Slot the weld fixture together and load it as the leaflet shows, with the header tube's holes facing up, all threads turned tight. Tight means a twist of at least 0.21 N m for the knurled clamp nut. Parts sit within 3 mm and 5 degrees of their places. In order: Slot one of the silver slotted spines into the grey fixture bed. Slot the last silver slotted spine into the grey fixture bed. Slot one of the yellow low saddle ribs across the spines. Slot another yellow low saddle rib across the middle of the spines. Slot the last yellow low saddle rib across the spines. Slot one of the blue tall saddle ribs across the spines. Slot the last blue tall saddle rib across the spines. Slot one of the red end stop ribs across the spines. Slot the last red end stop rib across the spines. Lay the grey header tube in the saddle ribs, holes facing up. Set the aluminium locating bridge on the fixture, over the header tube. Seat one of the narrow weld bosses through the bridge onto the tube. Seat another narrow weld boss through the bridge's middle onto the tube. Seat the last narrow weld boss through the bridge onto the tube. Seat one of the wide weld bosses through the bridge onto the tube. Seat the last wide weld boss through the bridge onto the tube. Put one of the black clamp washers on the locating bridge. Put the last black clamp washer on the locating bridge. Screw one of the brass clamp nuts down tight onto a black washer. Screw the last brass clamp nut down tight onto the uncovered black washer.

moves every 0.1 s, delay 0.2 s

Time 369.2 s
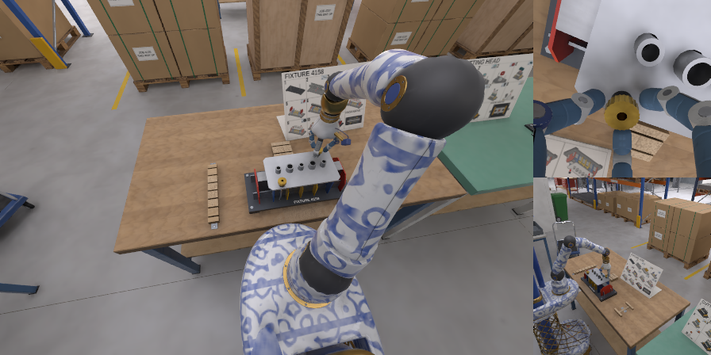C556 R549637376500600499401500483035t500475646i522513647m478513647e550535305

R500500500500443501500
R500500500500447501500
R500499499500466500500
R500499500500487500500
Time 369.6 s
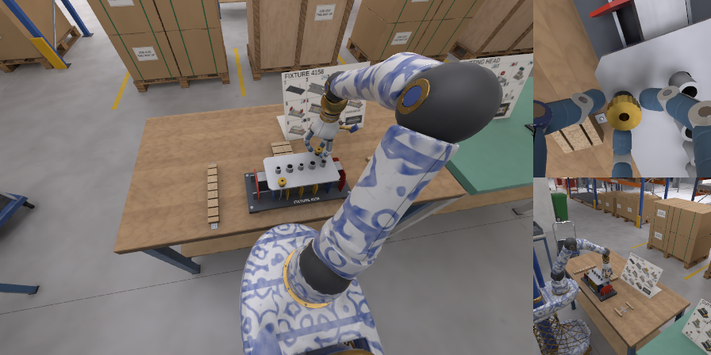C556 R549637376500600500446500416035t500475646i522513647m478513647e556537304

R500500500
hold
hold
hold
R500500500500501500500t500504500i495498500m505497500
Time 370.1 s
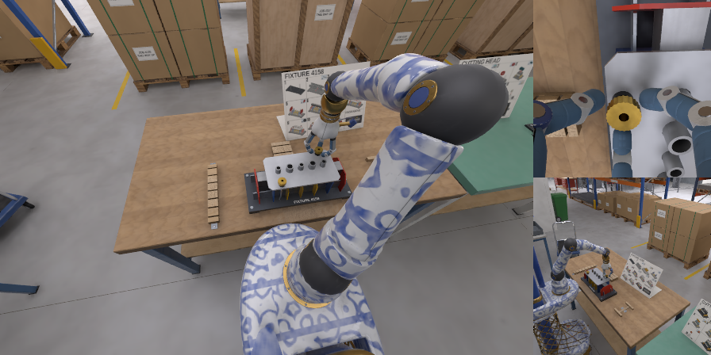C556 R549636376500600500464500407035t500475646i522513647m478513647e558537304

R500500500500502500500
R500500500500504500500t500504500i495497500m505497500
R500500500500506500500t500504500i500500499m505497499
R500500500500513500500t500502500i500500499m501499499
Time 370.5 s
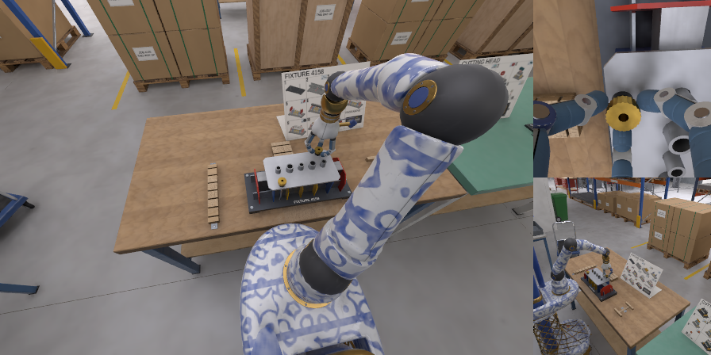C556 R549637376500600500462500407028t500478646i520512647m481511647e558537304

R500500500500523500500t500503498i493496497m506496497
R500500500500538500500t500506497i487493495m510494495
R500500500500550499500t500508497i487493495m511493495
R500499500500556499500t500509496i487494494m511493494
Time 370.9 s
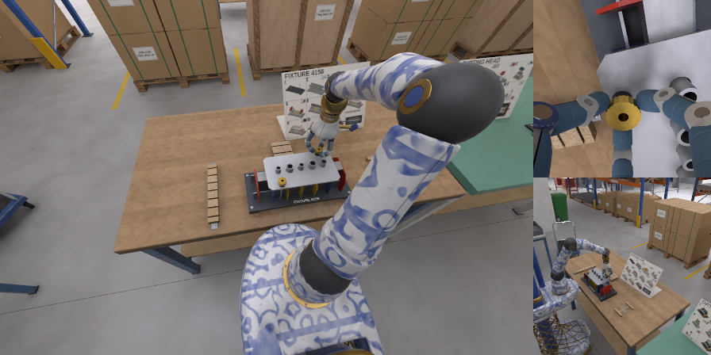C556 R549637376500600500440500420026t500479646i519510646m483510647e556537304

R500499500500557499500t500510496i486494494m512492494
R500499500500557500500i485494493m513492493
R500499500500557500500
R500499500500557499500
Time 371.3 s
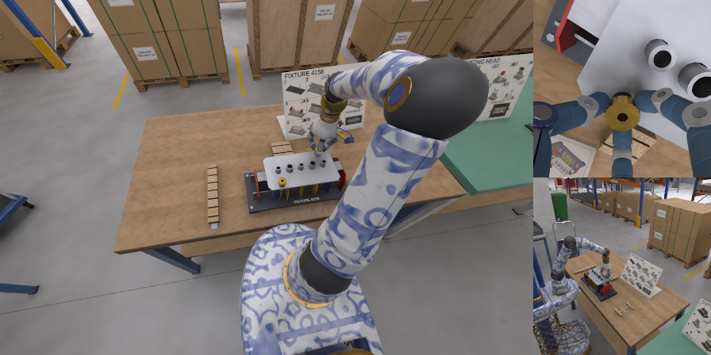C556 R549637376500600500401500487024t500479646i518510646m484509646e551535305

R500499500500558499500
R499499500500558500500
R499499500500558500500
R499499500500557499500
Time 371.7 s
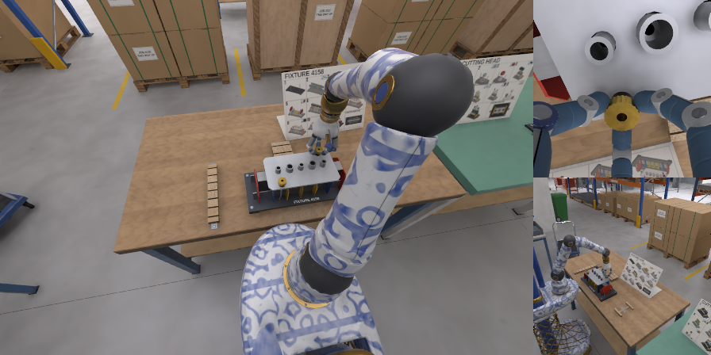C556 R549637376500600500424500565024t500479646i518510646m484509646e547535305

R499499500500557499500
R499499500501557499500
R499499500501558500500
R499499500500558500500t500511495i487494494e496500500
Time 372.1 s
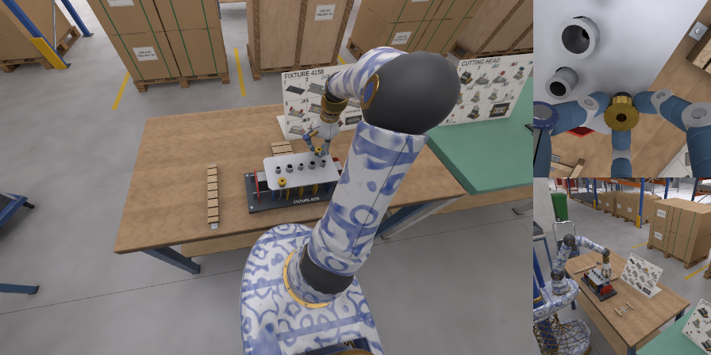C556 R549637376500600499496501600024t500479646i517510646m483509646e544535306

R499500500500557500500
R499500501500557499500
R499499501500557499500
R499499501501558499500
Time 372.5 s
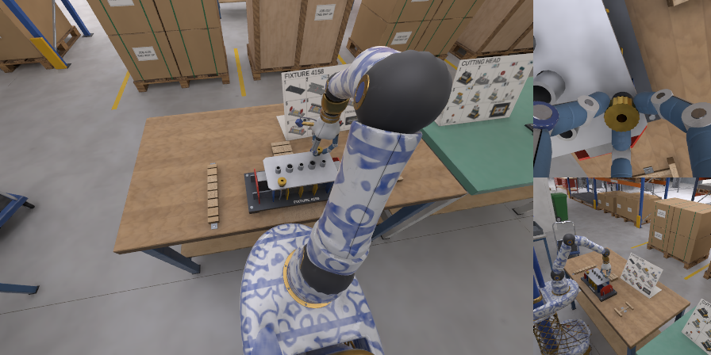C556 R549637376500600499571500570024t500480646i517510646m483509646e541534306

R499499501501558499500
R499499501501557500500
R500499501501557500500
R500499501500557499500i488492494
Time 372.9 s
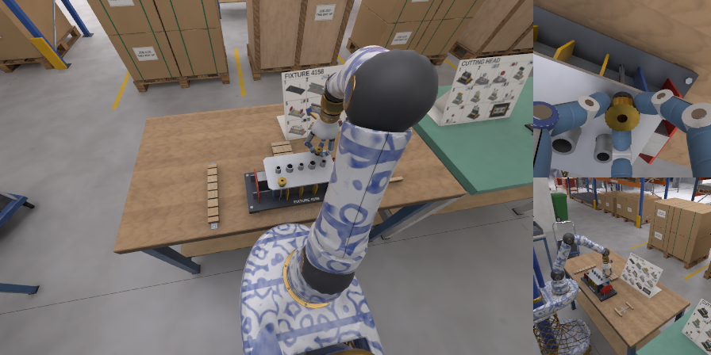C556 R549637376500600499600500495024t500480646i517511646m483510647e538534306

R500499501500558499500
R500499501500558500500
R500499501501554500500
R500499501500534499500
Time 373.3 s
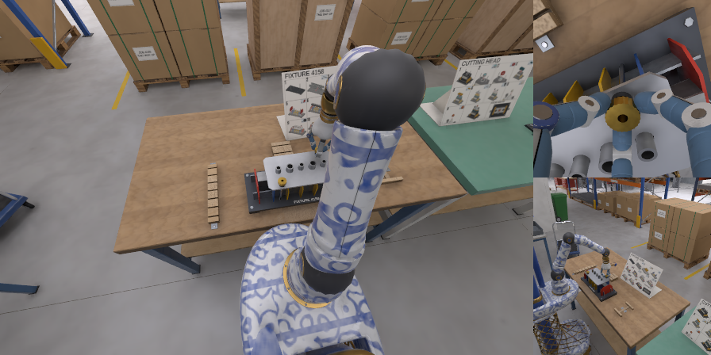C556 R549637376500600499563499423024t500480646i518510646m483510647e535534307

R500499501500513499500
hold
hold
R500499501500495500500t500507497i490494496m510493495
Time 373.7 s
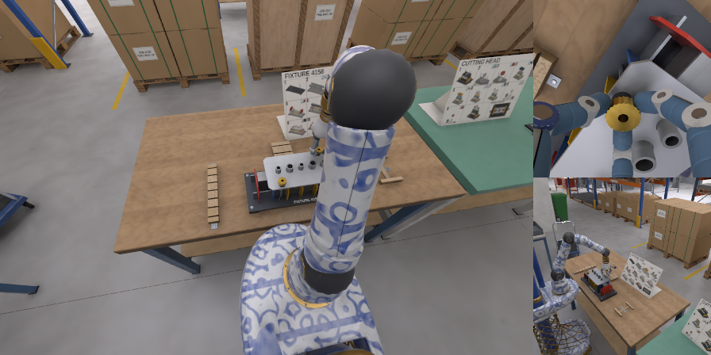C556 R549637376500600499527499404024t500481646i518510646m483510647e533535307

R500499501500490500500t500502499i496498499m504498499
R500499501500481500500t500499500i501500500m500501500e507499498
R500500500500471500500t500499500m499501500
R501500500500459501500t500498500i502500499m499501499
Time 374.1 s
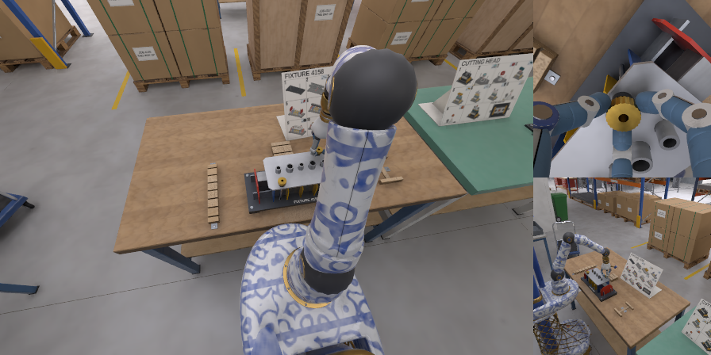C556 R549637376500600499535499407025t500480646i518512647m482510647e533535307

R500500500500449501500t500497500i502500499m499501499
R500500500500444501500t500497500i503501500m499502500
R500500500500443500500t500499500i502501500m499502500
R500500500500443500500m499501500
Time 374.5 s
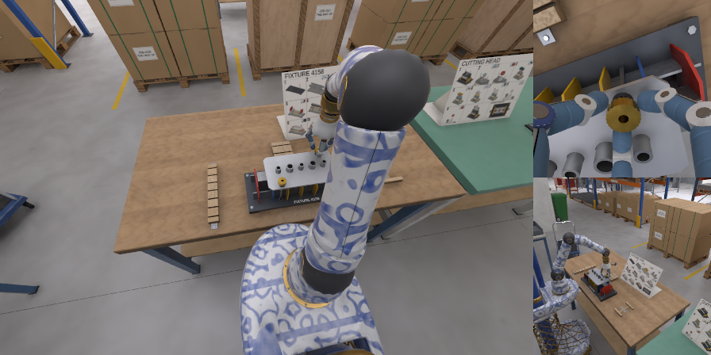C556 R549637376500600500584500445031t500477646i520512646m480512647e536534307

R500500500500443501500m498501500
R500500500499443501500t500499500
R501500500499443501500m499500500
R500500500500443500500t500498501
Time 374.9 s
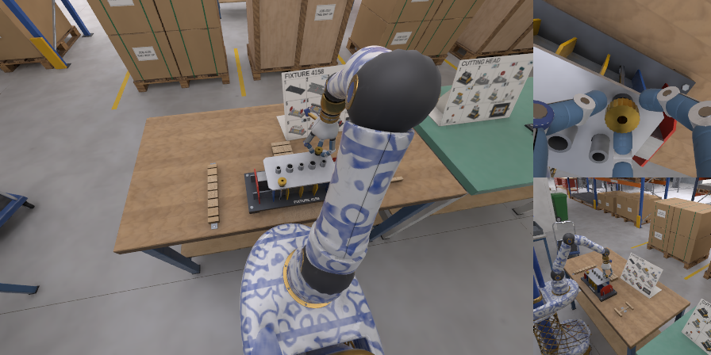C556 R549637376500600500597500524034t500477646i522513646m478513647e539534306

R500499500500443501500
R500499500500443501500
R500500500500444500500
R500500500500444500500
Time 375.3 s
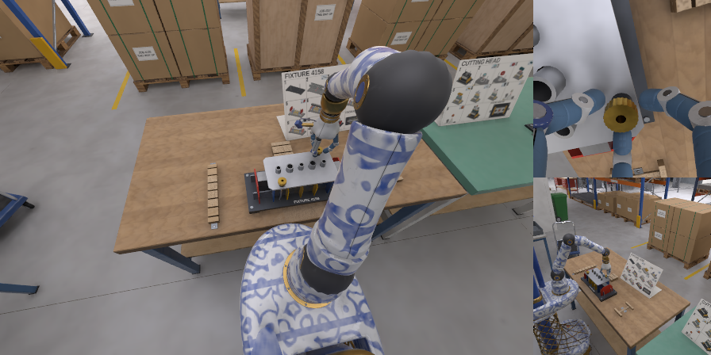C556 R549637376500600500548500588035t500474647i522513646m478513647e541534306

R500500500499443500500
R500500500499443501500
R500500500500443501500
R500500500500443500500e511501498
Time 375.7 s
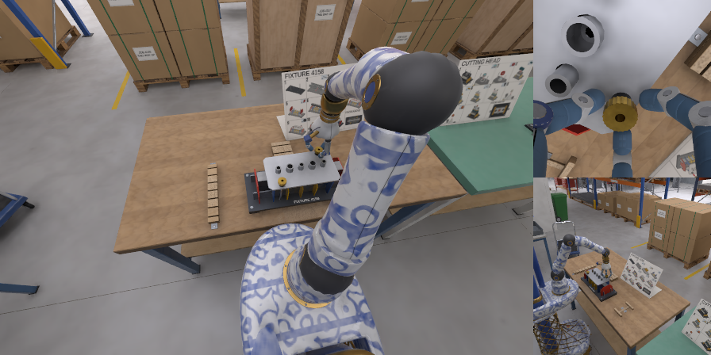C556 R549637376500600500469501595035t500474647i522513646m478513647e544534305

R500500500500443500500
R501499500500444500500
R500499500500444501500
R500500500500443501500
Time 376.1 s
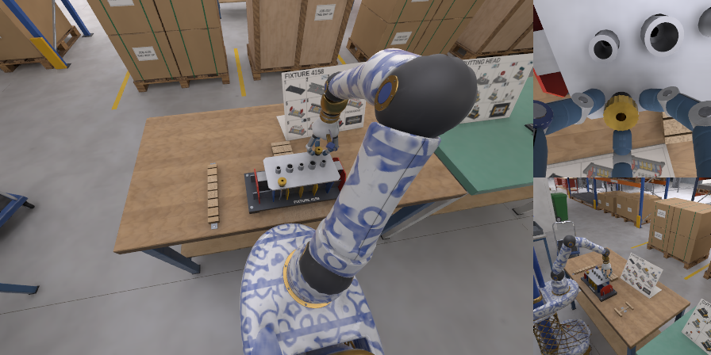C556 R549637376500600500409500542035t500474647i522513646m478513647e548535305

R500500500500443500500
R500500499500443500500
R499500499500443500500
R500500500500443500500
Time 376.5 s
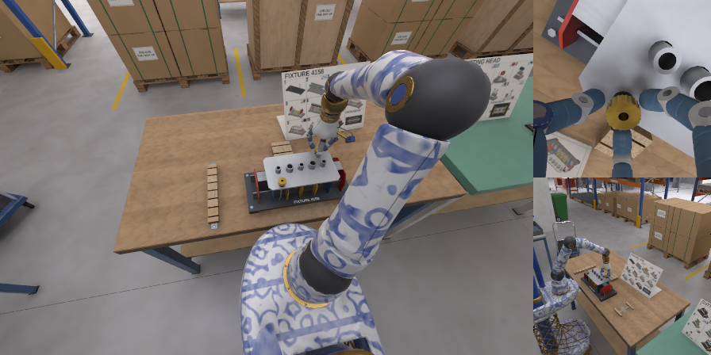C556 R549637376500600500408500462035t500474647i522513646m478513647e552536305

R500500500500447500500
R500500500500467500500
R500500500500487500500
hold
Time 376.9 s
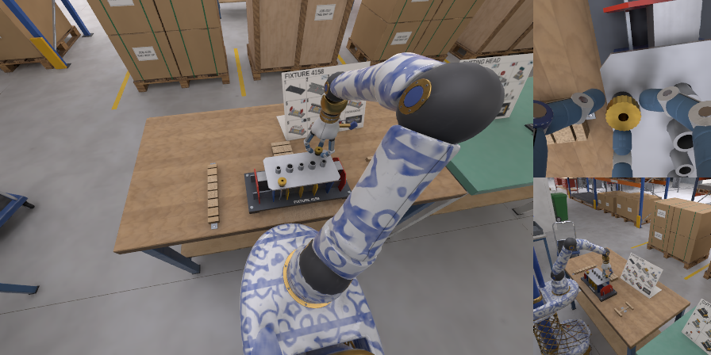C556 R549637376500600500460500408035t500474647i522513646m478513647e556537304

hold
R500499500500502500500t500504500i498499500m503498500
R500499500500503500500t500506500i496498500m505497500
R500500500500504500500t500506500
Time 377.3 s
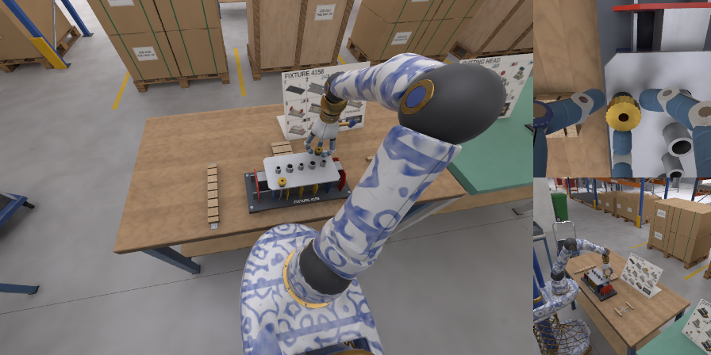C556 R549637376500600500465500406035t500475647i522513646m478513647e557537304

R500500500500506500500t500506500i496497500m505497500
R500500500500513500500t500502499i499499499m501499499
R500500500500523500500t500505497i494497497m506496497
R500500500500537500500t500509495i488494494m511493494
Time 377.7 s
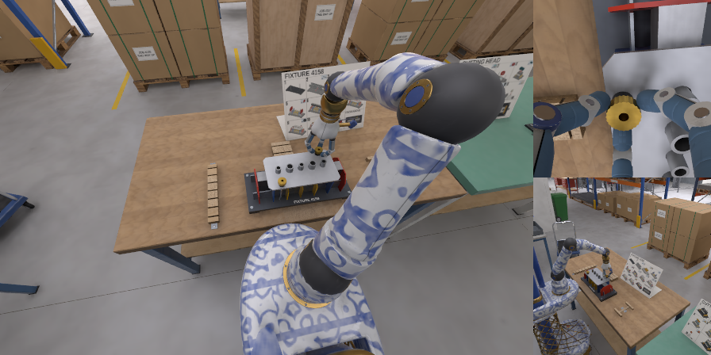C556 R549637376500600500457500410027t500480648i520511647m482511647e556537304

R500500500500550500500t500512495i485492493m514491493
R500500500500556500500m513492493
R500499499500557500500e493498501
R500499499500557499500i485493494m511493494
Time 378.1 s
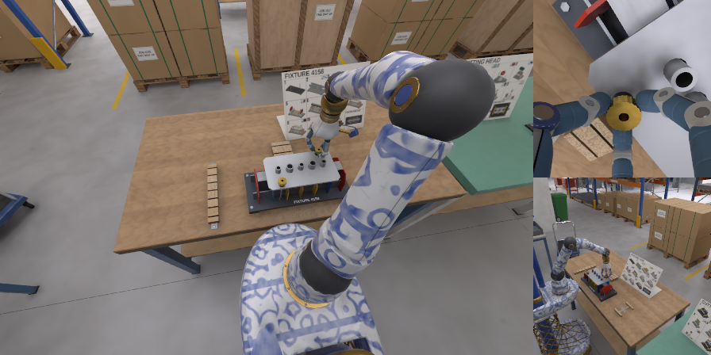C556 R549637376500600500415500448025t500480647i520510646m484510646e553536305

R499500499500558499500
R499500500500558500500
R499500500500558500500
R499500500500557500500
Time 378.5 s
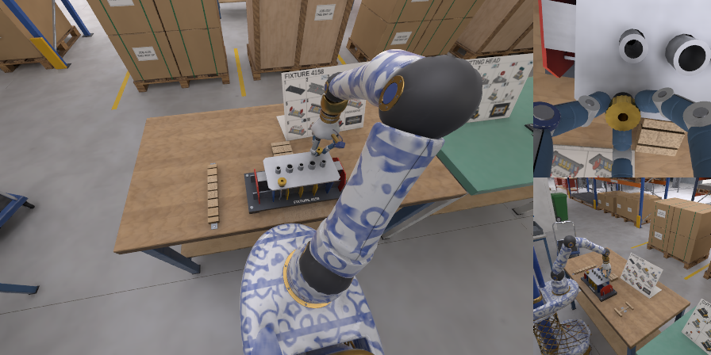C556 R549637376501600500404501528024t500480647i519510646m483509646e549535305

R499499500500557500500
R499499500500557500500
R499500501500558499500
R499500501500558499500
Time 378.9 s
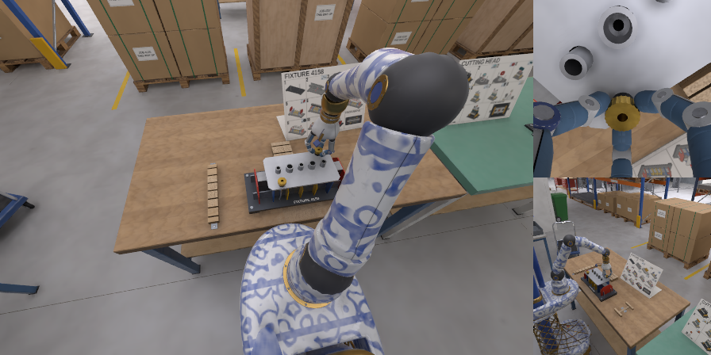C556 R549637376500600499456500590024t500480647i518510646m483509646e546535305

R499500501501557499500
R499500501501557500500
R499500501501558500500i488494494
R499500501500558500500
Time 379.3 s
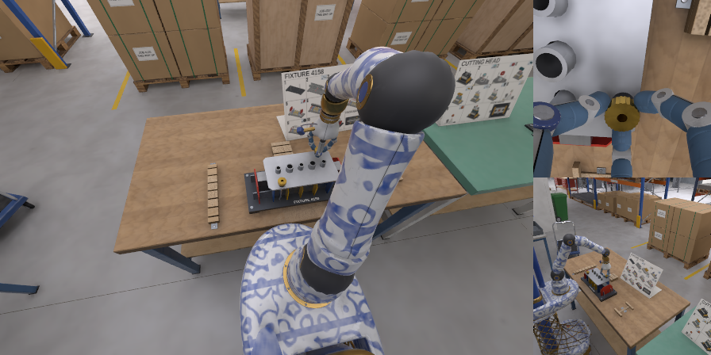C556 R549637376500600500536500593024t500480647i518510646m483509646e542534306

R499500501500557499500
R500500501500557499500m514492493e496500501
R500499501501557499500
R500500501501558499500
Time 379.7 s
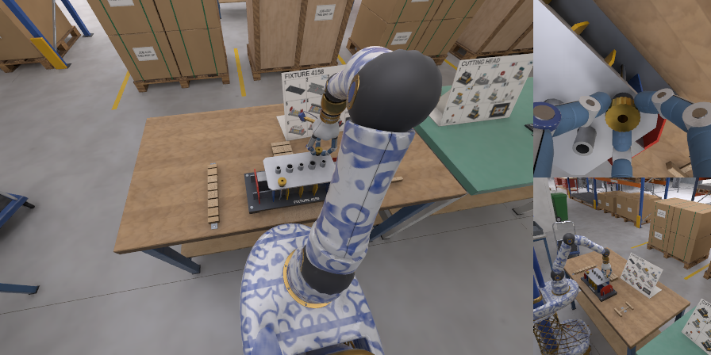C556 R549637376500600499593500536024t500481647i518510646m482510646e539534306

R500500501500558499500
R500500501500558500500
R500500501501557500500
R500499501501557499500
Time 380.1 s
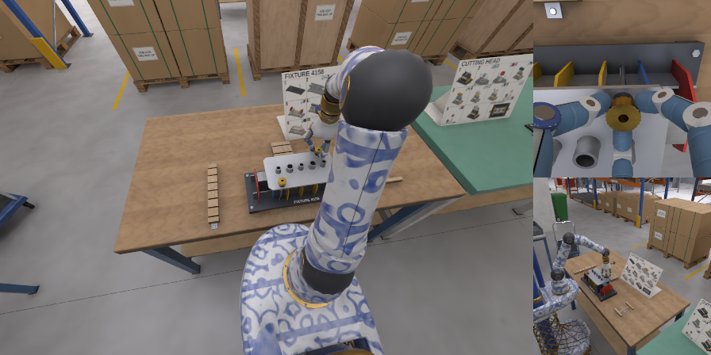C556 R549637376500600499589500455024t500481647i518510646m483510646e537534307

R500499501500554499500
R500500500500535500500t500511495i486493493m512490493
hold
R501499500
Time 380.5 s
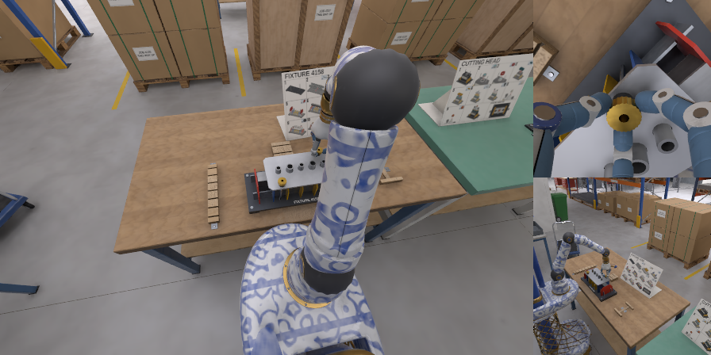C556 R549637376500600500532500405024t500481647i519511646m483511646e533534307

hold
Rt500508496i490495495m510493495
R500499500500496500500t500503499i497498499m503498499
R500499500500491500500t500499500i501500500m500501500
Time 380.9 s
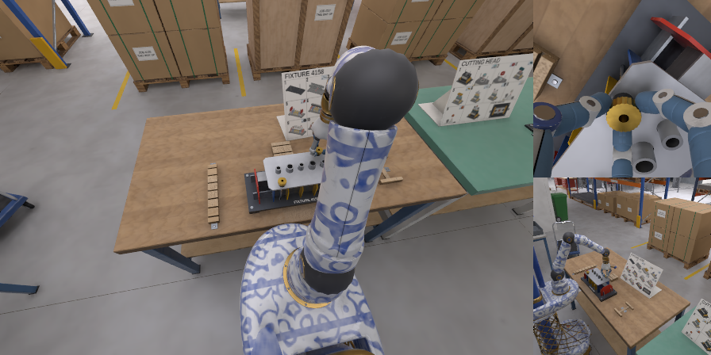C556 R549637376500600500528500404024t500481647i518511646m483510646e533534307

R500500500500482500500t500499500i501500500m499501500
R500500500500472500500t500498500i501500500m499501500
R500500500499459500500t500498500i502501500m499501500
R500500500499449500500t500497500i503502500m498502500
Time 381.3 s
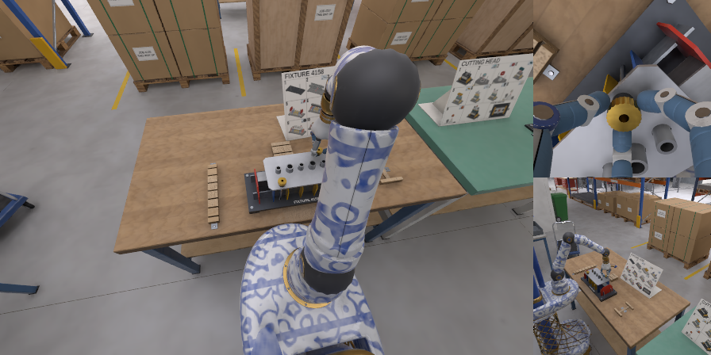C556 R549637376500600500545500411028t500479647i520512647m481511647e534534307

R500500500500444500500i502501500
R500500500500444501500i500500499
R501500500500443501500t500498500i499500500
R501500500500443501500i500500501
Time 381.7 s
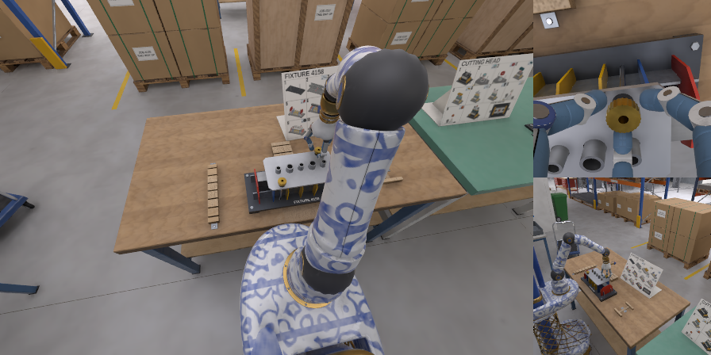C556 R549637376501600500593499464034t500476647i522513647m479513647e536534307

R500499500500443500500i500500501e510500498
R500499500500444500500m499500500
R500500500499444501500
R500500500499443501500
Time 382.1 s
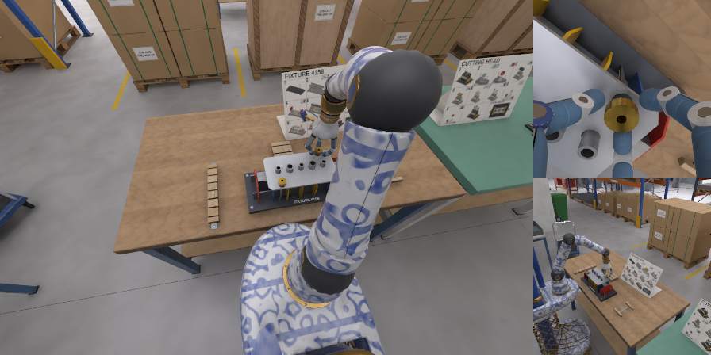C556 R549637376501600500590499544035t500475647i522513647m478513647e539534306

R500500500500443500500
R500500500500443500500
R500500500500444501500
R500500500499444501500
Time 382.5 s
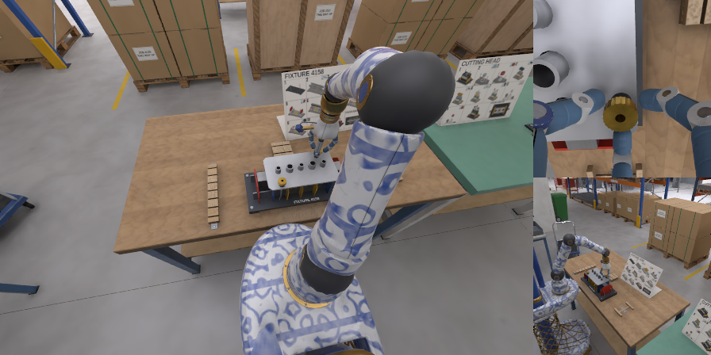C556 R549637376501600500529500596035t500474647i522513647m478513647e542534306

R500500500500443500500
R500500500500443500500
R500499500500444500500
R500499500500443500500
